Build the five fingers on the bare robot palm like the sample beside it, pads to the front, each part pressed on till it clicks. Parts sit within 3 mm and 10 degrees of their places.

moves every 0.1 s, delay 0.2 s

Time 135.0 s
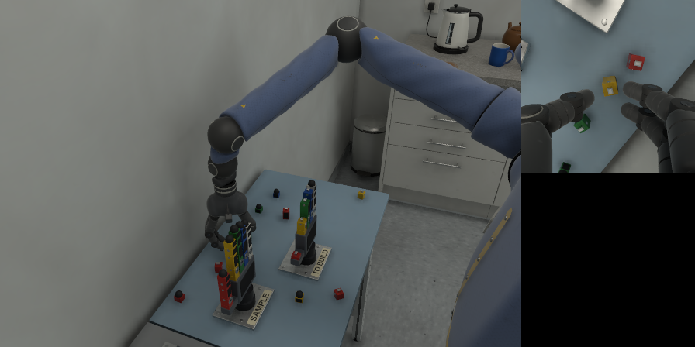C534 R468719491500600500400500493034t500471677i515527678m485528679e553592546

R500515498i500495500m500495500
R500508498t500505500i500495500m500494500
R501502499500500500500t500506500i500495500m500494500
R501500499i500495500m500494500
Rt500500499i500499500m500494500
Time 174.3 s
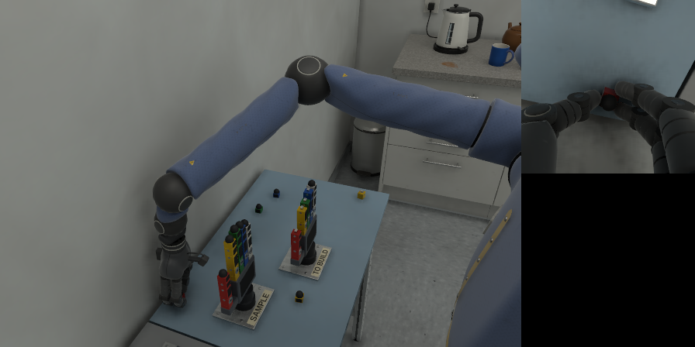C534 R434732455493600503477501403017t500479677i515517678m485519678e524604508

Ri500495500
R501499499500498500500i500495500
R503497499500495500500i500495500
R508493497500487499500i500495500e502490500
R513491494499480499500t500503499i500499499m500499500e503485501
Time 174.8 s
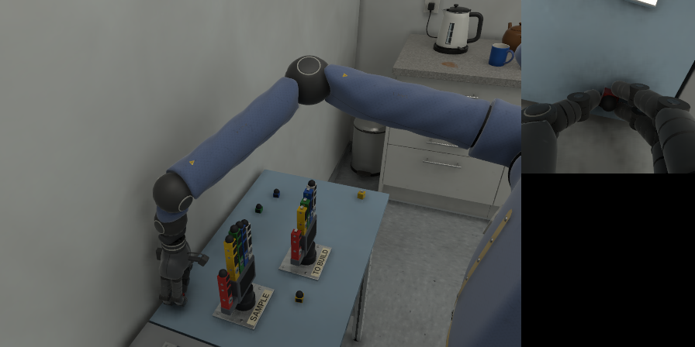C534 R434732455494600503478501402014t500479677i515512678m485519678e524604508

R517492492498473498500t500506498i500497498m500496499
R518497492498469498500t500509496i500495497m500494498
R514499493497468499500t500511496i500493497m500491497
R509499495497468499500
R502499498497468500500m500490497e501492498
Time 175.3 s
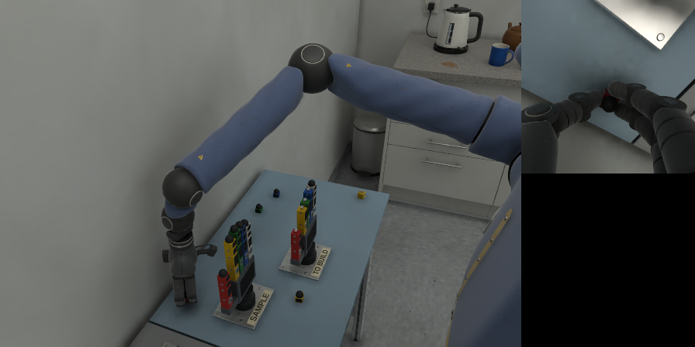C534 R440729452495600499512499401011t500481676i515509677m485519678e527597510

R497499498496468500500t500509497m500489496
R496501500497471500500
R496504500497476501500
R498504500498484501500
R500503500499492501500
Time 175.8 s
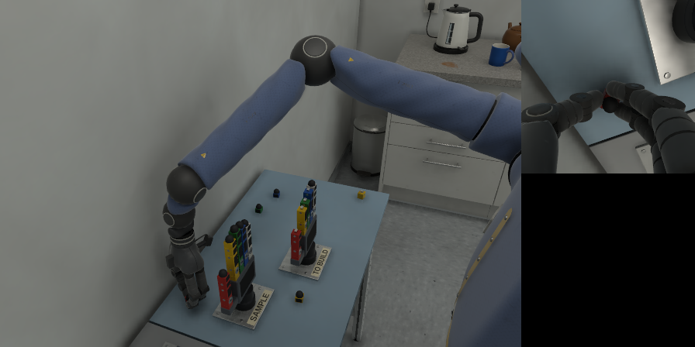C534 R442730451499600490569494428007t500483676i515507676m485518678e528592509

R501503499
R501504499
R500503499500500500500
hold
hold
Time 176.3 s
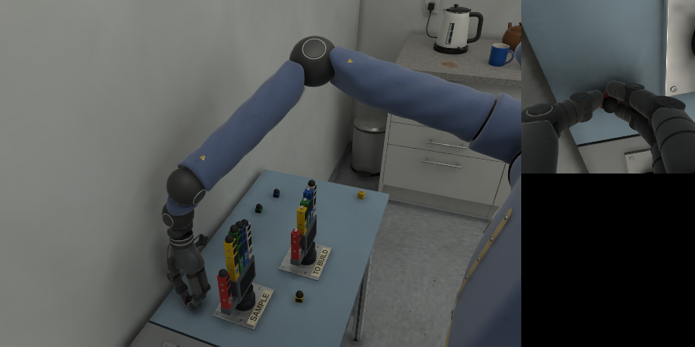C534 R441732451499599488579494439007t500483676i515507676m485518678e528593509

R502503499t500506498i500497499m500491497
Rt500502499i500499500m500497499
Rt500499500i500501500m500501500
R502502500t500498500i500502500m500502500
R502502500t500496500i500504500m500503500
Rt500495501i500505500m500504500
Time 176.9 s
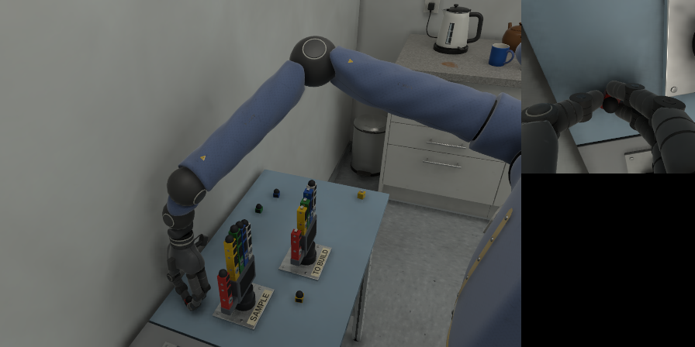C534 R441732451499599488579494440008t500483675i515507677m485520678e528593509

R502498499500503499500t500484502i500522501m500512500
R502492499500507499500t500480502i500526501m500512500e500499499
R501480499501516498500t500480502i500518501m500506500e502494500
R501471498502526497500t500495501i500507501e503494502
R501473497502535497500t500503500e501500503
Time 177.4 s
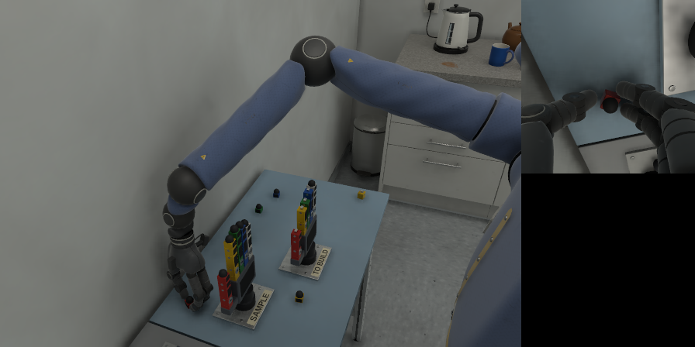C534 R442731451499599488577493436034t500471676i515524677m485530678e528592510

R501482497502540496500e499508503
R500491498502542496500i500499500e496514501
R500497498502542496500t500502500e495517500
R501499498503542497500
R501499497503542497500
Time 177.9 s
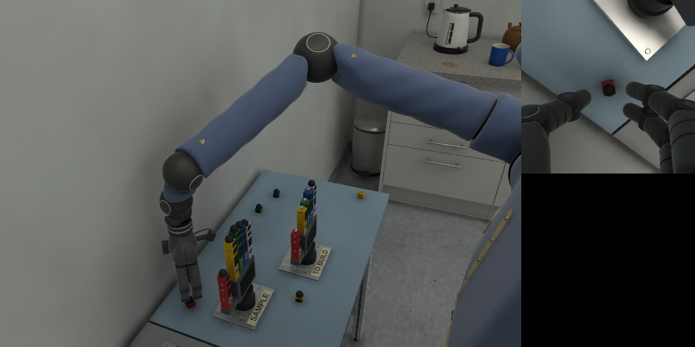C534 R442720451499600492523492403042t500467677i515531678m485531678e529592512

R501499497502542498500
R501500498502542498500e495516497
R501499498503543499500
R501499497503542499500e495502490
R501502498502537499500e496497490
